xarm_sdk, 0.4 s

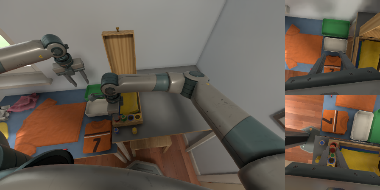R 387 215 112, -3 10 -99, 95 31 0, 27. L 525 471 195, 15 10 -98, 54 -84 0, 59. Base. Head 10 52. Camera 130 17 676, 60 10 -79, 17 -98 0
right.set_servo_cartesian([387.1, 215.4, 112.1, -179.9, -5.9, 107.9])
right.set_gripper_position(177)
left.set_servo_cartesian([525.2, 471.2, 195.4, -179.9, -10.0, 32.6])
left.set_gripper_position(393)
base.move(0.0, 0.0, 0.0)
head.move(10.0, 52.0)

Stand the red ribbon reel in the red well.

right.set_servo_cartesian([391.9, 221.0, 91.1, -180.1, -6.0, 107.9])
right.set_gripper_position(145)
left.set_servo_cartesian([525.1, 471.0, 195.5, -179.9, -10.0, 32.6])
base.move(-0.1, 0.1, 0.0)
head.move(9.8, 51.9)
